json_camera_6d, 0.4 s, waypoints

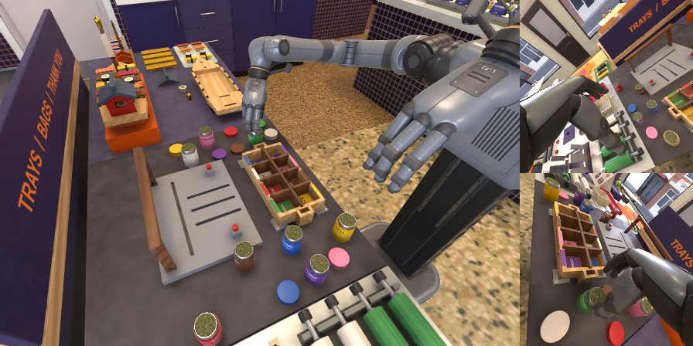R -9 -175 862, -1 69 72, -31 68 -66, 68, tips 17 4 124, 27 88 125, 6 89 124, -13 40 67. L 212 -25 362, -1 68 73, 90 -31 30, 96, tips 17 13 122, 29 -106 123, 6 -107 125, -18 -107 121. Base. Camera 620, 1 -69 -73
{"right": {"position": [-0.009, -0.175, 0.862], "rotation": [0.951, 0.230, -0.209, -0.311, 0.685, -0.659], "gripper": 0.068, "thumb": [0.017, 0.004, 0.124], "index": [0.027, 0.088, 0.125], "middle": [0.006, 0.089, 0.124], "ring": [-0.013, 0.040, 0.067]}, "left": {"position": [0.212, -0.025, 0.362], "rotation": [-0.425, -0.661, 0.618, 0.905, -0.306, 0.295], "gripper": 0.096, "thumb": [0.017, 0.013, 0.122], "index": [0.029, -0.106, 0.123], "middle": [0.006, -0.107, 0.125], "ring": [-0.018, -0.107, 0.121]}, "base": [0.000, 0.000, 0.000]}

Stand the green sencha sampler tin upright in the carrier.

{"right": {"position": [-0.012, -0.176, 0.876], "rotation": [0.951, 0.231, -0.207, -0.310, 0.688, -0.656], "gripper": 0.068, "thumb": [0.017, 0.004, 0.123], "index": [0.027, 0.089, 0.125], "middle": [0.006, 0.089, 0.124], "ring": [-0.013, 0.040, 0.066]}, "left": {"position": [0.213, -0.026, 0.362], "rotation": [-0.425, -0.661, 0.618, 0.905, -0.306, 0.296], "gripper": 0.096, "thumb": [0.017, 0.013, 0.122], "index": [0.029, -0.106, 0.123], "middle": [0.006, -0.107, 0.125], "ring": [-0.018, -0.107, 0.121]}, "base": [0.000, 0.000, 0.000]}
